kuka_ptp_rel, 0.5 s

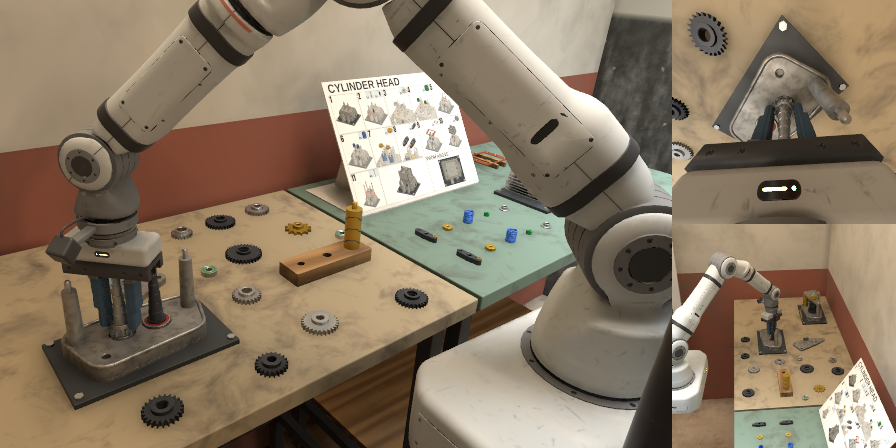R joints -46 44 90 0 46 88, 472 432 56, 0 0 -100, 66 75 0, 28. Torso joints 499. Base. Camera -183 575 496, 73 -54 -42, -58 -81 6

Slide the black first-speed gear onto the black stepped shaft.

PTP_REL {A1 -0.01, A2 -1.96, A3 -0.31, A4 -0.01, A5 2.26, A6 0.02}
GRIP(34.1)
